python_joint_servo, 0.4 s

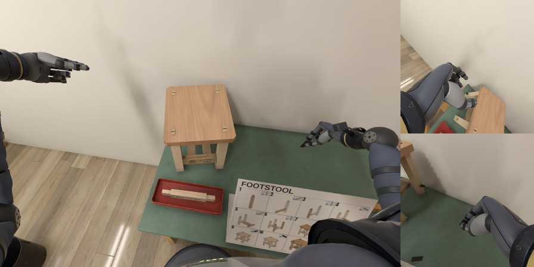R joints -18 36 34 98 60 -62 6, 415 -511 248, 14 36 -92, 92 -38 -1, 0, tips 15 35 125, 17 51 125, 6 45 63, -10 43 56, -22 42 51. L joints 44 26 -8 94 52 -82 77, 661 201 524, 22 -86 -45, -83 -41 38, 37, tips 15 -11 125, 15 -82 125, 6 -43 74, -10 -40 66, -21 -39 59. Torso joints 880. Base. Head -14 54. Camera 121 -17 842, 58 -14 -80, -24 -97 0
right.servo_j([-0.322, 0.634, 0.590, 1.716, 1.049, -1.080, 0.101])
right.gripper.move(0.000)
right.move_thumb(0.015, 0.035, 0.125)
right.move_index(0.017, 0.051, 0.125)
right.move_middle(0.006, 0.045, 0.063)
right.move_ring(-0.010, 0.043, 0.056)
right.move_little(-0.022, 0.042, 0.051)
left.servo_j([0.768, 0.461, -0.137, 1.634, 0.904, -1.430, 1.336])
left.gripper.move(0.037)
left.move_thumb(0.015, -0.011, 0.125)
left.move_index(0.015, -0.082, 0.125)
left.move_middle(0.006, -0.043, 0.074)
left.move_ring(-0.010, -0.040, 0.066)
left.move_little(-0.021, -0.039, 0.059)
torso.move(0.880)
base.move(0.000, 0.000, 0.000)
head.move(-0.238, 0.935)

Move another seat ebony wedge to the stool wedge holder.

right.servo_j([-0.472, 0.584, 0.752, 1.584, 1.232, -1.026, -0.176])
right.move_thumb(0.016, 0.047, 0.121)
right.move_index(0.018, 0.047, 0.123)
right.move_middle(0.006, 0.045, 0.064)
left.servo_j([0.768, 0.461, -0.137, 1.635, 0.903, -1.430, 1.336])
left.move_thumb(0.015, -0.011, 0.124)
left.move_index(0.016, -0.082, 0.125)
left.move_middle(0.006, -0.044, 0.074)
left.move_ring(-0.010, -0.040, 0.065)
left.move_little(-0.022, -0.039, 0.059)
